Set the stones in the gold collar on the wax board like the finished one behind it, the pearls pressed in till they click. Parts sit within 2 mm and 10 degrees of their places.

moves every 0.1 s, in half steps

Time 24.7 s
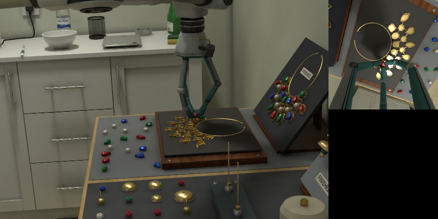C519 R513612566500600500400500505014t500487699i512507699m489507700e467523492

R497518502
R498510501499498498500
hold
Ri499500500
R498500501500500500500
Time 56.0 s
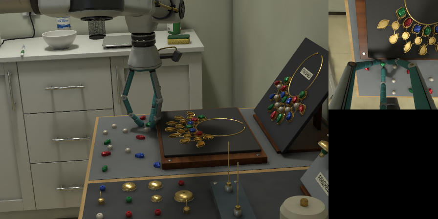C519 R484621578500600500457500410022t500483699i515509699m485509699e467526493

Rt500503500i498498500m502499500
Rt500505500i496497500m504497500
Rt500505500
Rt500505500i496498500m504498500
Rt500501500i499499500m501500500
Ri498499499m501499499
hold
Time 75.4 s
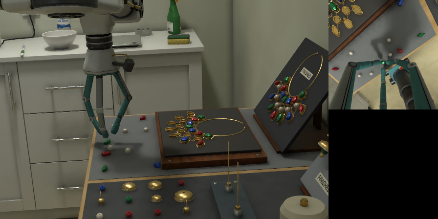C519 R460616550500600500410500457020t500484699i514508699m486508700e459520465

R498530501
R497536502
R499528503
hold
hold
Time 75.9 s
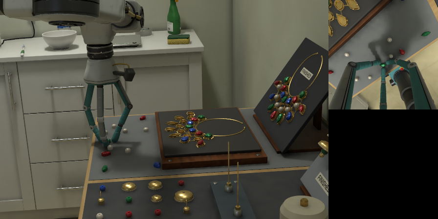C519 R460621550500600500410500457019t500484699i514508699m486508699e460523465

hold
Rt500504500i497498500m504498500
hold
Rt500504500
Rt500504500i497498500m503498500
Rt500501500m499500500
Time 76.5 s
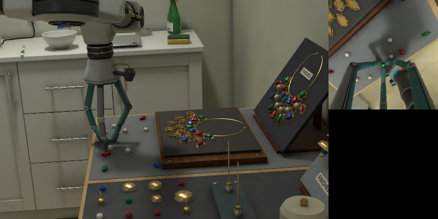C519 R461621550500600500410500457013t500487699i512507699m489507699e460523465

Ri499499500m501499500
hold
R497498502e499494503
R498492501
R501484502
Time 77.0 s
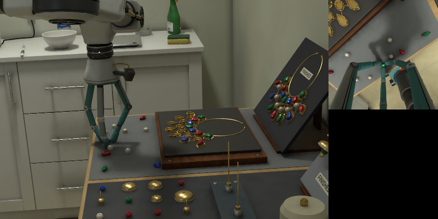C519 R461621550500600500410500457013t500488699i511506699m489507699e460522465

R515470498500506500500i499500500
R534458494500514500500
R561446490500524500500
R583440487500532500500
R598446483500536500500
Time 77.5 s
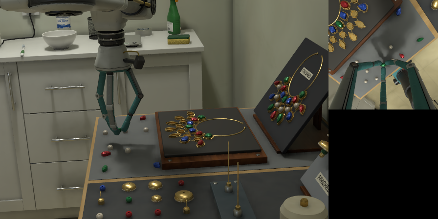C519 R470612549500600500405500467013t500488699i511507700m489507700e459518463

R606464480500538500500
R608484479499540498500
R606498480499540498500e505506509
R598506483499538498500e507508512
R583510484499536498500e508510514
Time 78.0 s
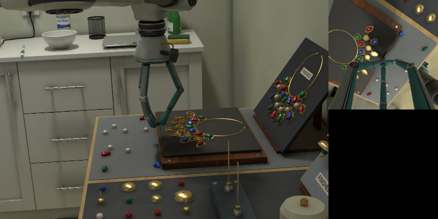C519 R493609544500600500400500496013t500488699i511507700m489507700e459518464

R561510490499530498500e506512510
R534508494499520498500m502499499e503510505
R513504499e501508502
Re500502500
R499500503
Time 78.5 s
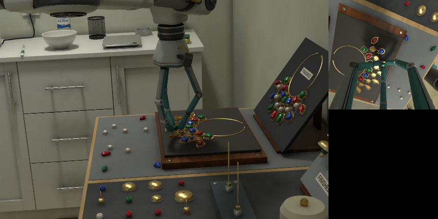C519 R501611542500600500401500510013t500488699i511507700m489507699e460520466

Ri499499499
hold
hold
R497508502500502500500
R498516504i499500500
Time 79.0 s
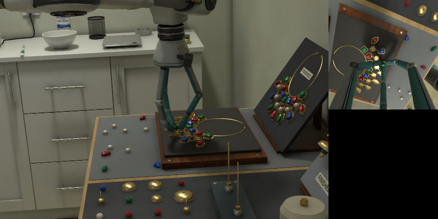C519 R501611542500600500401500510013t500487699i511506699m489507699e460519466

R498522504
R499518503
R498510501
hold
hold
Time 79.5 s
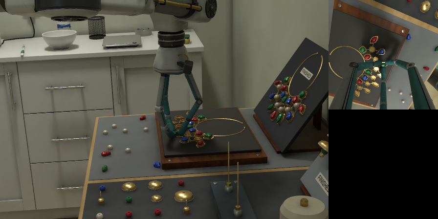C519 R501614543500600500401500511013t500487699i512507699m489507699e460521466

Rm501500500
R498496501i499500500m501500500
R498490501t500499500i501500500m499500500
R497482502500498500500t500498500i501501500m499501500
R488472500500494500500t500497500i502501500m498501500
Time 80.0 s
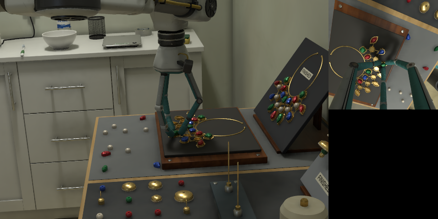C519 R501614543500600500401500511015t500486699i512507699m489507699e460521466

R475464496500484500500t500497500i503502500m498501500
R446468490500460500500i502501500m498501500
R417476483500434500500
R392490477500416500500t500499500m499500500
R378498473500406500500m499500500e466498437
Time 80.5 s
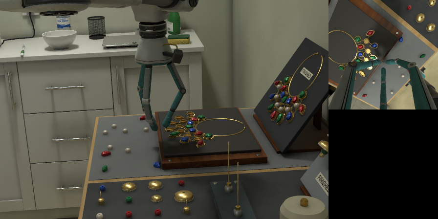C519 R489608540500600500402500478020t500483700i515508699m486508699e456518459

R373516472500402500500e466502441
R375528471498402501500
R388534474498406501500
R408532481499416503500
R440522488499440503500
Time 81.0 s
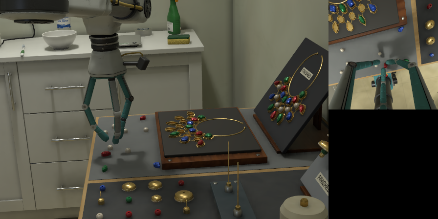C519 R466613534501600500436501424021t500483700i515508699m485508699e451520449

R467514496499464503500
hold
R497502502500494500500
hold
hold
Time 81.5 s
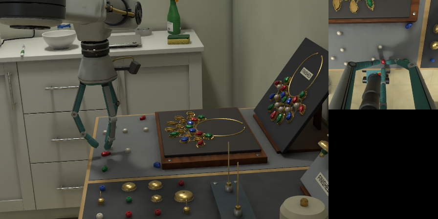C519 R460616533500600500454500411021t500483700i515508699m485508699e450521447

hold
R498514501
R498528501
R498534501
R499526503
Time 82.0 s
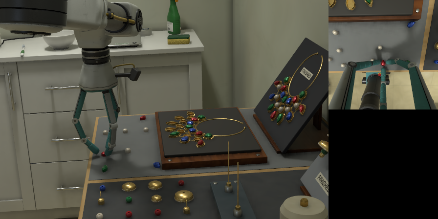C519 R460619533500600500454500411021t500483700i515508699m485508699e450523448

R498514501
hold
hold
R498502501t500503500i498499500m502499500
Rt500505500i496498500m504498500
hold
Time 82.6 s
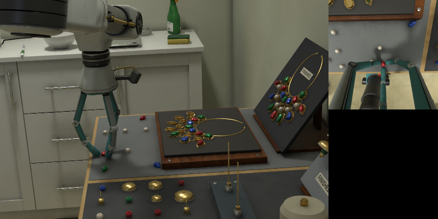C519 R460621533500600500454500411019t500484699i514508699m486508699e451524448

Rt500505500i497498500m503498500
Rt500505500i497498500m503498500
Rt500501500i501500500m499500500
Ri499499499m501499499
R496500500
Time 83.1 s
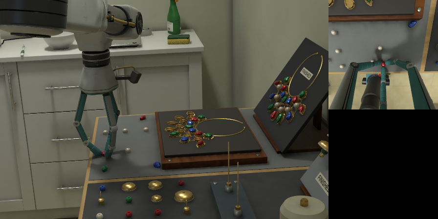C519 R461621533500600501454501411013t500488699i511507699m489507699e451524448

R498496501i499499500
R499488503e498488497
R506478506
R522462515m501500500
R543452526500502500500t500502499
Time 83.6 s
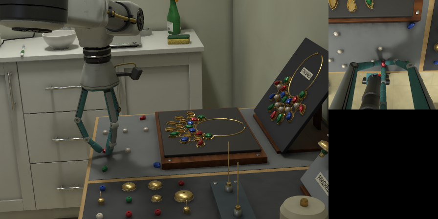C519 R462618533500600500454500411013t500487700i511507699m489506699e451522449

R567442540500504500500
R584442549498506501500
R595454556499506498500i498499499m501499500
R599472556499506498500
R599490556499506498500e532504564
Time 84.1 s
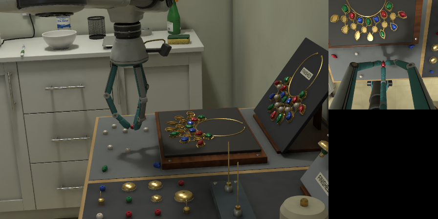C519 R479608543500600500451500413013t500488699i511507699m489507699e457518459

R595502553500506500500e531510565
R584508549i499499500e527512563
R567514540501504497500t500501500
R543512526501504497500
R521508513
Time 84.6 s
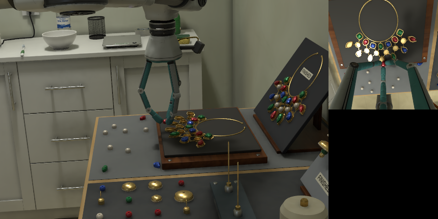C519 R496610552499600500448499415013t500488699i511507699m489507699e462520472

R507502505
hold
hold
hold
R497508502500498500500
R497516502500496500500
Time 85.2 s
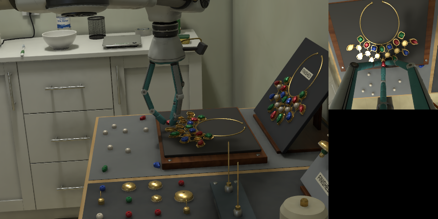C519 R498611553500600500448500415013t500488699i511507699m489507699e463521473

R497522502
R499520503
Rt500501500
hold
hold
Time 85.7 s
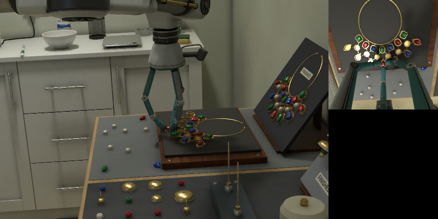C519 R498614553500600500449500414013t500488700i511507699m489507699e463523473

R498498501t500500499m501500500
R498496501t500500499i499500500
R498490501t500499500i501500500m499500500
R496482500t500499501i501501500m499501500
R490470494t500498501i502501500m498501500
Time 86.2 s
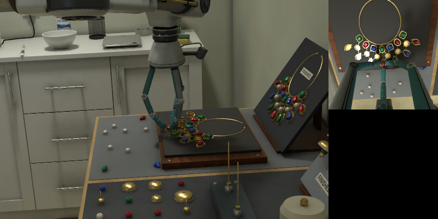C519 R498613553500600500449500414014t500487699i512507699m488507699e463522473

R481464483500502500500t500497500i502501500m498501500
R464466461500506500500i502501500
R444474440500508500500
R428484419500510500500i501500500m499500500
R417492407500512500500
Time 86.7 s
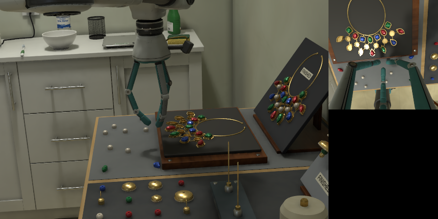C519 R488607542501600501445501417020t500484699i514508700m486508699e458519462

R412500403498514501500e439494394
R411506401498514501500e433494400
R412520403498512501500
R414532407498512501500
R424538419499512503500
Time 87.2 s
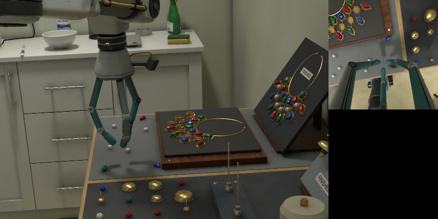C519 R469611520501600500437501422020t500484699i514508700m486508699e444519440

R439532434499512503500
R460522458
R478512478
hold
hold
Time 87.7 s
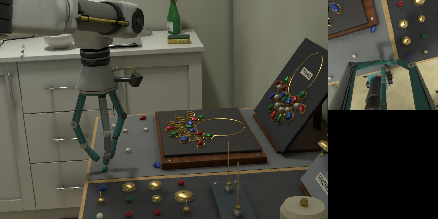C519 R463616512500600500434500425020t500484699i514508700m486508699e435522431

hold
R499514503
R499530503
R498536501
R498528501
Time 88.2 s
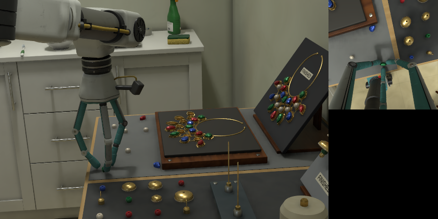C519 R463620513499600500434500425020t500484699i514508700m486508699e436524432

R498514501
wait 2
Rt500502500i498499500m502499500
Rt500504500i496498500m504498500
hold
Rt500504500i497498500m503498500
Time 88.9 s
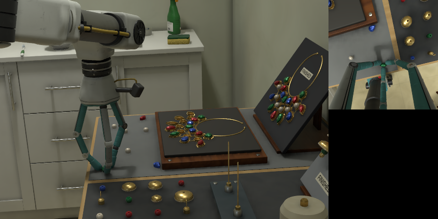C519 R463621513500600500434500425015t500486699i512507699m488507699e436524432

Rt500504500i497498500m503498500
Rt500499500i497498500m499500500
Rt500501500i499499500m501499500
R497500502
R497496502
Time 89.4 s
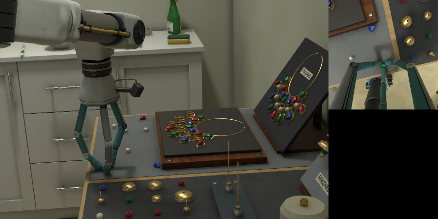C519 R463621513500600500434500425013t500488700i511506699m489507699e436524432

R498488504
R503478510500496500500
R517464529499480498500e519478521
R534452552499460498500
R555440579499436498500i499500499
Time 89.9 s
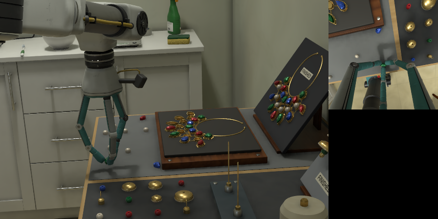C519 R466616516500600500441500419013t500488700i511506700m489507700e439521435

R566438598500422500500
R575452609500414500500
R578470615500412500500
R578486615500410500500m502499499e567500609
R578494615500410500500
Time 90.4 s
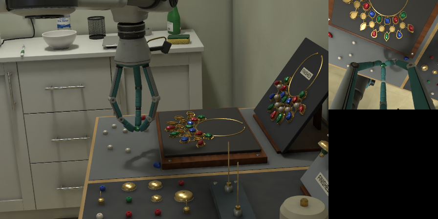C519 R481607538499600500499500400013t500488700i511507699m489507700e455518456

R578500612501410497500
R575506609501412497500
R565512596501416497500
R552516578502424499500
R533514550502444499500
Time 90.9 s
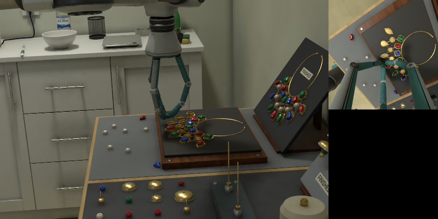C519 R497609560500600499559500419013t500488700i511507699m489507699e465522479

R518508527502466499500t500501499
hold
hold
R498500501
R498500501499500498500
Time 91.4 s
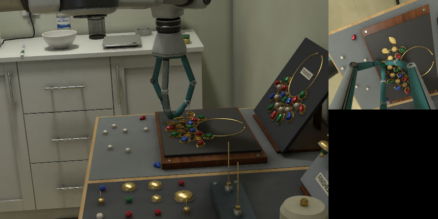C519 R500611564500600500570500429013t500488699i511507699m489507699e466523483

hold
hold
R497506502
R496516500
R496520500
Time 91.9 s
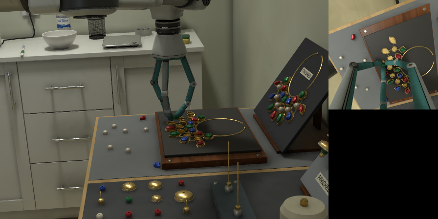C519 R500611564500600500570500429013t500488699i511507699m489507699e466524483

R497518502
R499510503
hold
R498500501
hold
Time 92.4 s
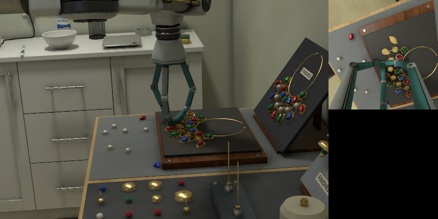C519 R499614564500600500570500429013t500488699i511507699m489507699e466525483

hold
hold
R498498501i499500500
R498496501t500501500i499500500m501500500
R498490501t500499500i501500500m499500500
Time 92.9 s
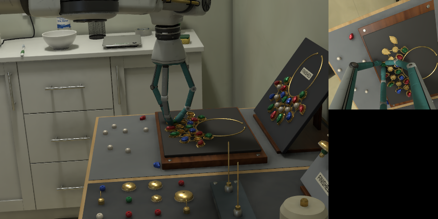C519 R499614564500600500570500429013t500488699i511507699m489507699e466525483

R497482499t500498500i501501500m499501500
R497470490t500497500i502501500m498501500
R495464475500502500500t500494500i506503500m494503500
R491466440500506500500t500494500i505502500
R484476405500512500500e471482410
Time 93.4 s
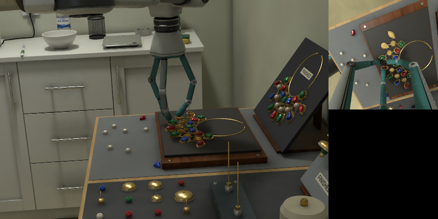C519 R499609557501600500569500428026t500481699i517510699m483510699e464522478

R482486372500514500500e458488383
R480496357500516500500e448490378
R479510351499516503500
R479520355499516503500
R480526373498514501500
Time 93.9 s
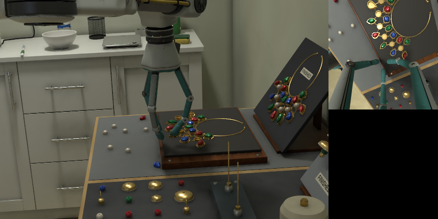C519 R495610526500600500560500420027t500480699i517510699m483510699e453521452

R484526396500514500500
R490520434
R494512466498506501500
R497506490
hold
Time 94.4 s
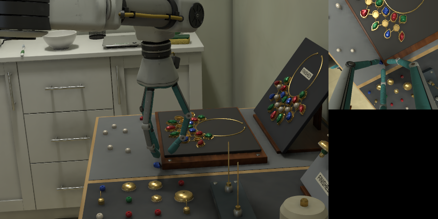C519 R493614515500600500556500417027t500480699i517510699m483510699e446523442

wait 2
Rt500498500i499500500m498501500
Ri497499499
hold
Ri497498499
Ri498498499
Ri498498499
Ri497499499
Ri497499499
Ri497499499
Ri498498499
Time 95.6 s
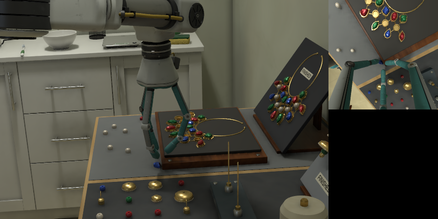C519 R493614515500600500556500417025t500478699i510506697m481511699e446523442

Ri498498499
Ri498498499
Ri497499499
Ri497499499
hold
Ri498499499
Ri498498499
Ri498498499
Ri498499499
Ri497499499
hold
Ri498499499
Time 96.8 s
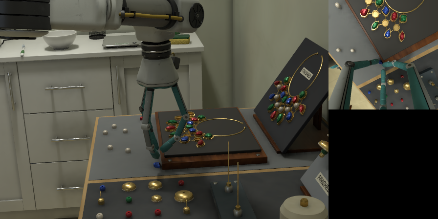C519 R493614515500600500556500417018t500478699i502501693m481511699e446523442

Ri498498499
Ri498498499
Ri498499499
Ri497499499
hold
Ri498499499
Ri498499499
hold
Ri498499498
Ri498499498
Ri498499498
Ri498499498
hold
Ri498499498
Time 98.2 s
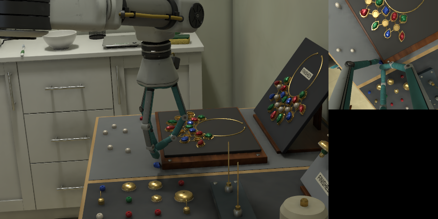C519 R493614515500600500556500417021t500478699i494497687m481511699e446523442

Ri498499498
hold
Ri498499498
R498502501i493496495
R498510501i493496495
R498520501i493496495
R499530503i493496495
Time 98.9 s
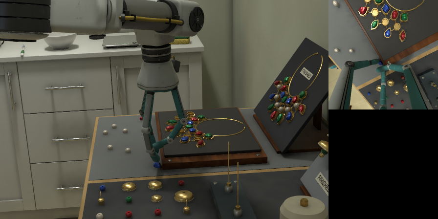C519 R493616515500600500556500417028t500478699i486492681m481511699e446524442

R499530503i493496494
R499526503i493496494
R498516501i494496494
Ri496497495
Ri497498496
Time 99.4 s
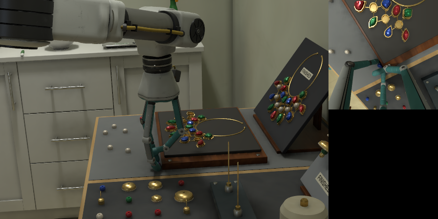C519 R493621515500600500556500417036t500478699i475485670m481511699e447527442

Ri498499496
R498498504
Ri499499497
Rt500503501i499499497m504498501
Ri499499497m503498501
R498498501t500504501i499500497
Rt500505500i499500497
